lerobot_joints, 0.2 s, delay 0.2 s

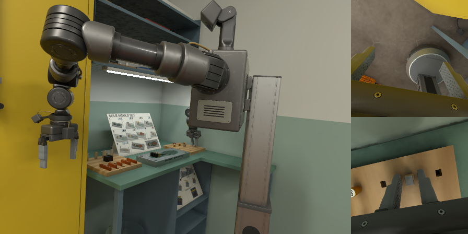R joints 77 72 -122 56 -52 0 8, 338 -811 43, -10 -33 -94, -96 29 0, 27. L joints 102 45 -119 100 -69 5 143, 519 362 170, 0 0 -100, 0 -100 0, 110. Torso joints 867. Base. Camera -79 934 409, 32 -94 -9, -94 -33 8
{"right_j1.pos": 76.8, "right_j2.pos": 72.3, "right_j3.pos": -121.8, "right_j4.pos": 55.6, "right_j5.pos": -52.1, "right_j6.pos": 0.1, "right_j7.pos": 8.0, "right_grip.pos": 25, "left_j1.pos": 101.8, "left_j2.pos": 45.1, "left_j3.pos": -118.5, "left_j4.pos": 99.5, "left_j5.pos": -68.7, "left_j6.pos": 4.9, "left_j7.pos": 143.2, "left_grip.pos": 100, "t1.pos": 867.5, "forward.pos": 0.0, "left.pos": 0.0, "turn_left.pos": 0.0}

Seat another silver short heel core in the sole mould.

{"right_j1.pos": 76.8, "right_j2.pos": 72.2, "right_j3.pos": -121.8, "right_j4.pos": 55.4, "right_j5.pos": -52.1, "right_j6.pos": 0.2, "right_j7.pos": 8.0, "right_grip.pos": 0, "left_j1.pos": 101.8, "left_j2.pos": 45.1, "left_j3.pos": -118.5, "left_j4.pos": 99.5, "left_j5.pos": -68.7, "left_j6.pos": 4.9, "left_j7.pos": 143.2, "left_grip.pos": 100, "t1.pos": 867.4, "forward.pos": 0.0, "left.pos": 0.0, "turn_left.pos": 0.0}
